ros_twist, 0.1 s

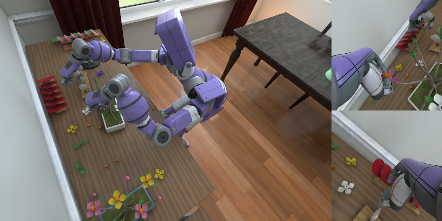R 712 -234 157, 5 1 -100, 97 26 5, 9, tips 17 30 106, 17 65 108, 6 43 74, -10 40 66. L 623 36 236, 8 -3 -100, -92 39 -8, 5, tips 17 -32 106, 18 -61 107, 7 -44 67, -10 -41 60. Base. Camera 594 555 923, -32 -46 -83, -90 43 11

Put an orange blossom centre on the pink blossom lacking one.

right_twist: {linear: {x: 0.000, y: 0.000, z: 0.000}, angular: {x: 0.00, y: 0.00, z: 0.00}}
right_gripper: {position: 0.009}
right_thumb: {thumb_x: 0.000, thumb_y: 0.000, thumb_z: 0.000}
right_index: {index_x: 0.000, index_y: 0.000, index_z: 0.000}
right_middle: {middle_x: 0.000, middle_y: 0.000, middle_z: 0.000}
right_ring: {ring_x: 0.000, ring_y: 0.000, ring_z: 0.000}
left_twist: {linear: {x: 0.000, y: 0.000, z: 0.000}, angular: {x: 0.00, y: 0.00, z: 0.00}}
left_gripper: {position: 0.009}
left_thumb: {thumb_x: 0.000, thumb_y: 0.000, thumb_z: 0.000}
left_index: {index_x: 0.000, index_y: -0.016, index_z: -0.001}
left_middle: {middle_x: 0.000, middle_y: 0.000, middle_z: 0.000}
left_ring: {ring_x: 0.000, ring_y: 0.000, ring_z: 0.000}
cmd_vel: {linear: {x: 0.000, y: 0.000}, angular: {z: 0.00}}
